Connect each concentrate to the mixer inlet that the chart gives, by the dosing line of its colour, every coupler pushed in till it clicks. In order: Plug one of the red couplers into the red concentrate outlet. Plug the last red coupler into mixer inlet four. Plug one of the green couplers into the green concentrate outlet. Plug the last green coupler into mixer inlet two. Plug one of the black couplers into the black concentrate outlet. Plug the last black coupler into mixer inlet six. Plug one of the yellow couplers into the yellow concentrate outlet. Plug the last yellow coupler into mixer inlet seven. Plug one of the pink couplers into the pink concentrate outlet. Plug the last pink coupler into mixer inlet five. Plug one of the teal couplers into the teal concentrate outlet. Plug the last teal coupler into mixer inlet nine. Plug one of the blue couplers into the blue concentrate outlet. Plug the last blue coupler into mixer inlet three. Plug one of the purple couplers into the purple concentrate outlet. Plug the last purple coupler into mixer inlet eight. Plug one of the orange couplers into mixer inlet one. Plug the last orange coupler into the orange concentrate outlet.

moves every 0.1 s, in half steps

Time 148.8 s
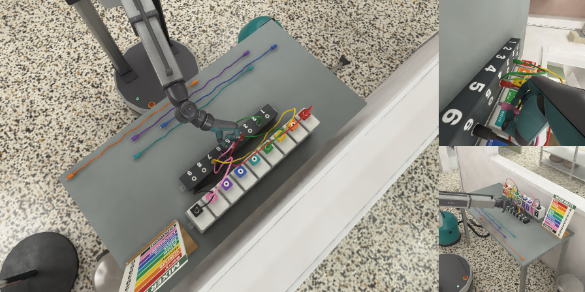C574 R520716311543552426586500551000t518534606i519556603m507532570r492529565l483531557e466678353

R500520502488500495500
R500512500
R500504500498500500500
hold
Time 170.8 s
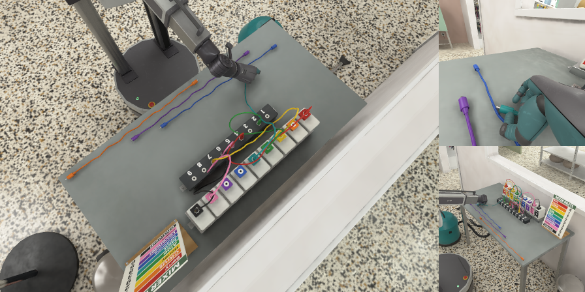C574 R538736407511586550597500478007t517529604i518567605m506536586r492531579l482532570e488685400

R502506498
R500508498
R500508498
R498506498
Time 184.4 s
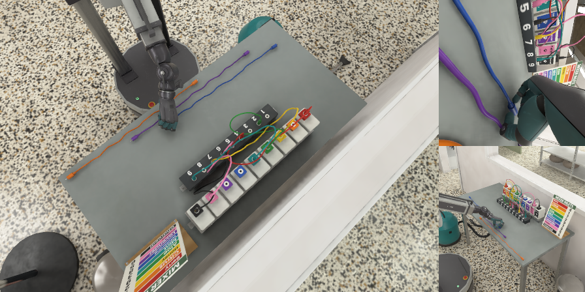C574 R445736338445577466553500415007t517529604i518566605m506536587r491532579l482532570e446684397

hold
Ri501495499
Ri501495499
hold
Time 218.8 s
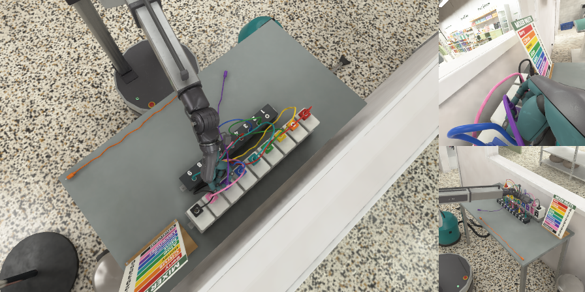C574 R512695271567562459441511420000t518535605i519558604m507532570r492528563l483531556e482660337

hold
hold
R502512496t502521486i504482487
R502516496t502521485i504481486
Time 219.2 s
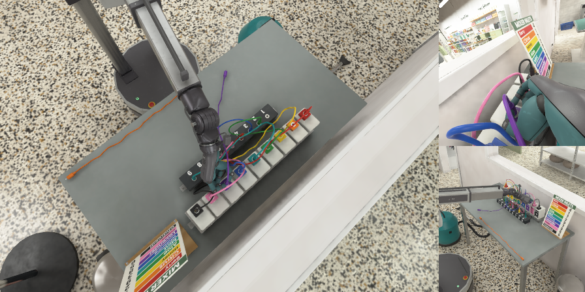C574 R512696271567562459441511420000t518535605i519558603m507532570r492528563l483531556e482661337

R502522496
R502524496t502522485
R502524496
R502520498
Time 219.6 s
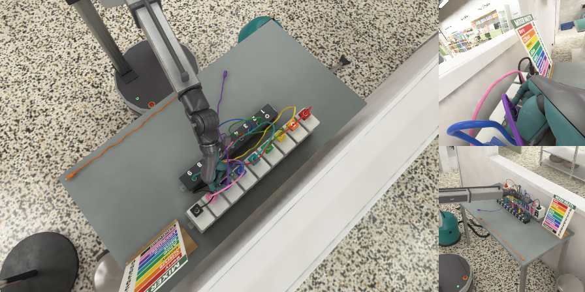C574 R512697271567562459441510420000t519535605i519557603m507532570r492528563l483531556e482662337

R502520498
hold
hold
R500512498t501520487i503484488m500501502r499501501l500500502
R498506500t500510493i501493495m500501507r499501505
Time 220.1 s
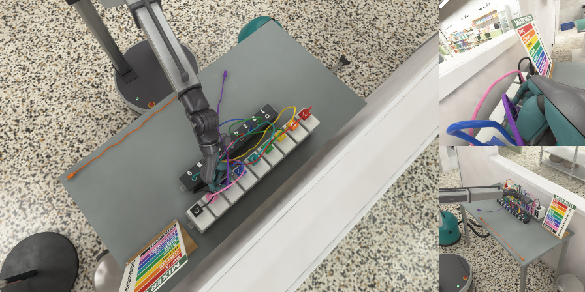C574 R512697271567562459441510420000t519535605i520557603m507532571r492529564l483531557e482662337

R498504500t499499498i499504501m500503513r499502512l500500509
R498502500t498494500i498509502m500503514l500501512
Rt498493500i499509503r500502506
R496498500t498494500i499508502r500501503
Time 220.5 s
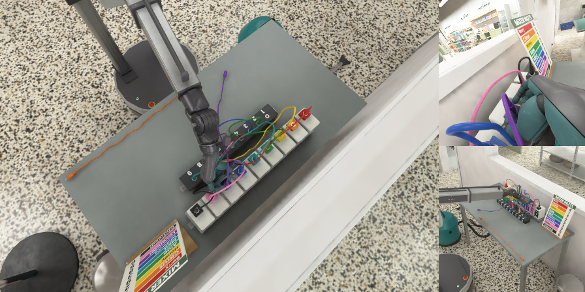C574 R511697271567562459441511420006t517529604i518565605m507535585r491531576l482532568e482662337

R488484505t499496500i499506502m499501502r500501503
R473464514r500500502l500501502
R458438525498498502500t501500500i499500500l500501502
R449416532496496504500t501502500i500498499
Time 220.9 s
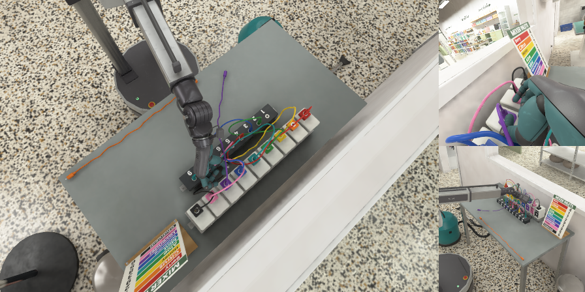C574 R505688275566562459441509420011t517527604i517569606m506536586r491531578l482532570e477656341

R449400540495492508500i501497499
R456396553497486514500i500498499
R474428582501476520500t500501500m500500501
R492464614504468522500i500499500
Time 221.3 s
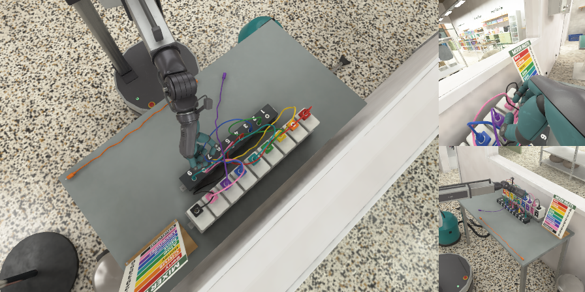C574 R498671287564568464449503414008t518528604i518567605m506536586r491531578l482533570e467639352

R504494629506460525500
R512510633508454527500
R516520632508448529500
R516526630508442529500
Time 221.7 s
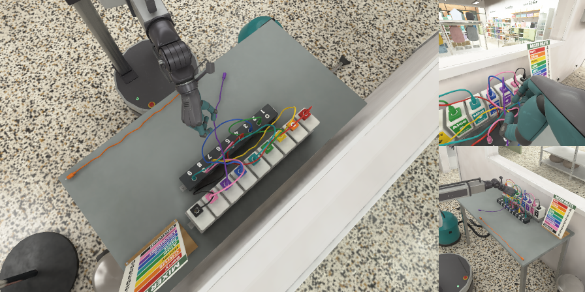C574 R500673318556582489481500402007t517529604i518567605m506536587r491531578l482533570e462634371

R519528626506438527500
R521530624506436523500
R521532622505434518500
R519534618503432514500
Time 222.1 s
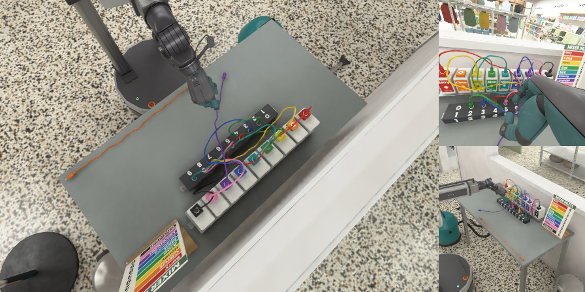C574 R503679345542590513526502403007t517529604i518567605m506536587r491531578l482533570e460635384

R519536616501432510500
R519542616501430508500
R520546614502430504500
R520552614500430500500
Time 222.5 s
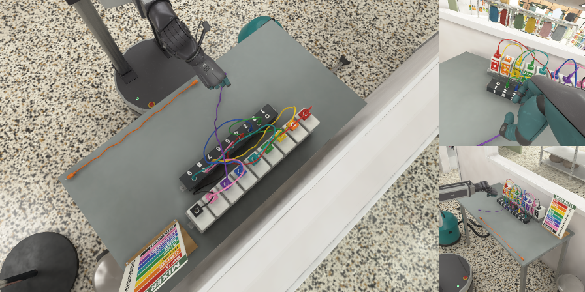C574 R507688369527592530568504427007t517529604i518567605m506536587r491531578l482533570e459640392

R518564614502432496500
R516576605504436494500
R516596585509442493500
R511614561511450491500
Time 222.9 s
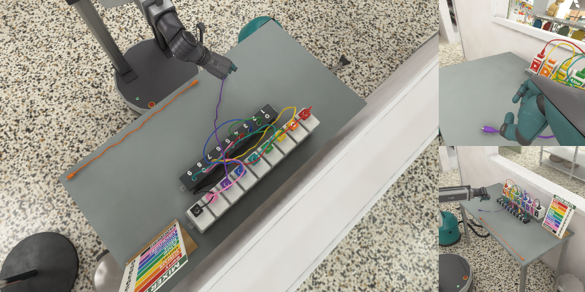C574 R510705390515590541593502462007t517529604i518567605m506536587r491531578l482533570e461653397

R507624535513460491500
R503620512513472493500
R502600500510482497500
R500574498508492501500
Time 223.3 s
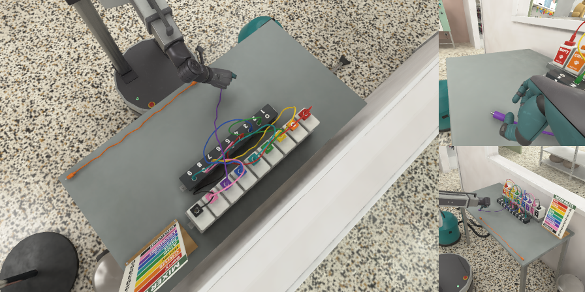C574 R510727394511586550598500480007t517529604i518567605m506536587r491531578l482533570e464675391

R500538498
R498514498500500500500
hold
R500500500
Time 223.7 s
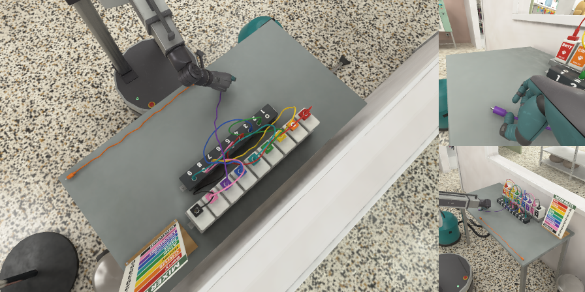C574 R510730394511586550598500480007t517529604i518567605m506536587r491531578l482533570e464680390

hold
hold
R501504514500502500500
R502508526500504500500
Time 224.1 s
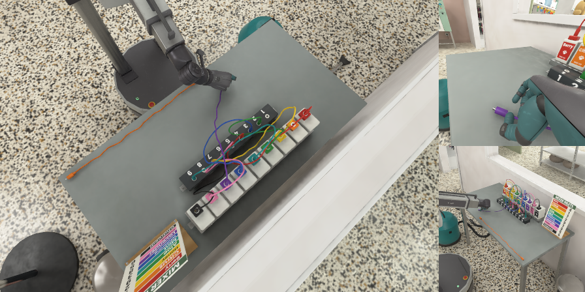C574 R510730395511586550598500480007t517529604i518567605m506536587r491531578l482533570e464680391

R500518524500504500500
R499526512
R500528504502502500500
R502522500
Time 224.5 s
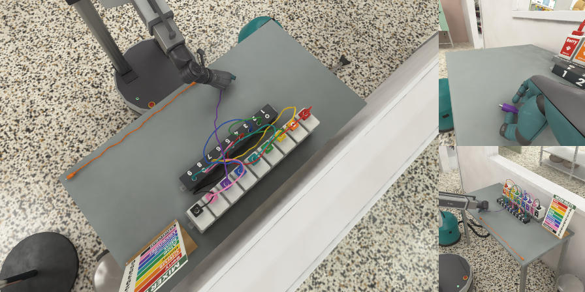C574 R510735398512586550597500477007t517529604i518567605m506536587r491531578l482533570e464683395

R500516498
R500512498
hold
R500504498
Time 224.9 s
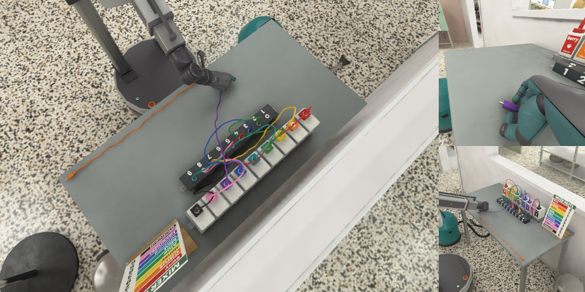C574 R511737398512586550597500477007t518529604i518566605m506536587r491531578l482533570e464685394

Rt500501500i500499500
Rt500504500i500496500
hold
R498504498t499504500i500496500
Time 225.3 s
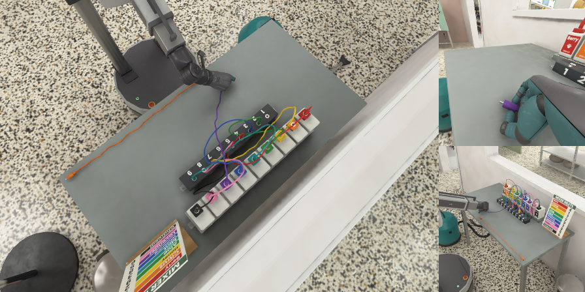C574 R511737398512586550597500477002t518532604i518563604m506536587r491531578l482533570e464685394

Rt499503500i500496499
Ri500496499
Rt499500500i500500501
Rt500504497i501494497m500500498r500500498l501500499
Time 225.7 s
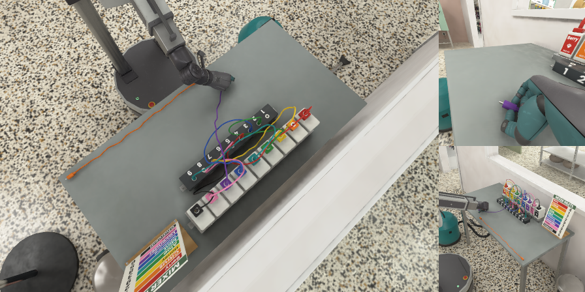C574 R510737398512586550597500477000t518534604i519561604m506536587r491531578l482533570e464685394

Rt500511494i502488493m501498496r500499496l501499496
Rt501516492i503484490
Rm500498496r500499496l501499496
Rm500498496r500499496l501499496
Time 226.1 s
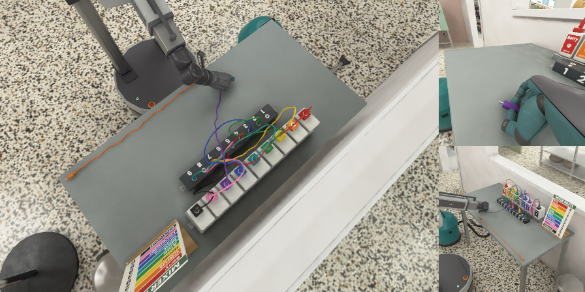C574 R510737398512586550597500477000t518535603i520559603m507534582r492530574l483531565e464686394

Rt501515492m500498496r500499496
Rm500499496r500499496l501500496
Rt501515491i502485490m500499496r500499496l501500496
Rm500499496r500499496l501500496
Rm500499496r500499496l500500497
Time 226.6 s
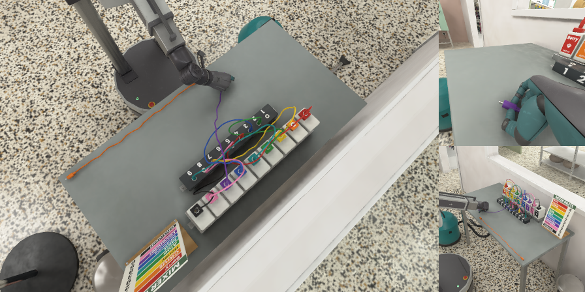C574 R510737398512586550597500477000t518535604i520559603m507532577r492529570l484531560e464685394

Rm500499496r500499496l500500497
hold
Rm500500497r500500497
hold
R502498498
R500478498498500500500m500501498r500501498
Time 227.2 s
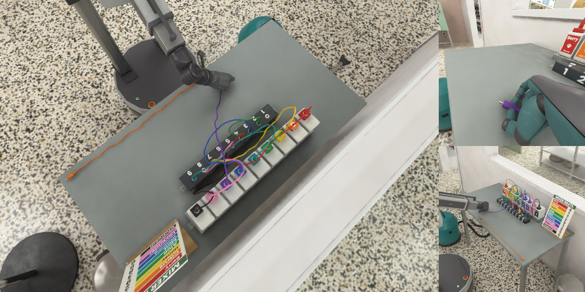C574 R511737398512586550597500477000t518536604i519559604m507531572r492528565l483531556e464685394

R498450494494498498500t501513492i503487491r500501497
R492424475483496489500t500508495i501491495m500501498
R486412451471494482500t500506496i501493496
R478418422461492479500t500508495i502491495
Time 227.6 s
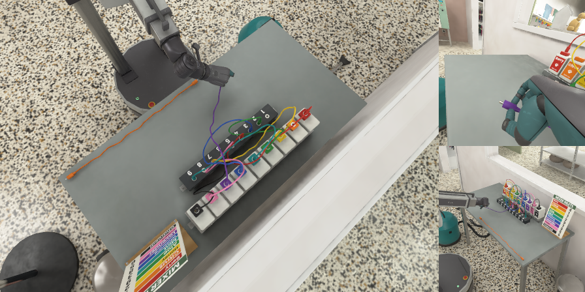C574 R509723393516590540598491480000t518535604i519559604m507532569r492529564l483531556e461674394

R473430402455490481500t500509494i502489493
R468448387451488482500t501511493i503487492
R467462381449486484500t501512492i503486491
R467474379447484486500t501514491i503485490
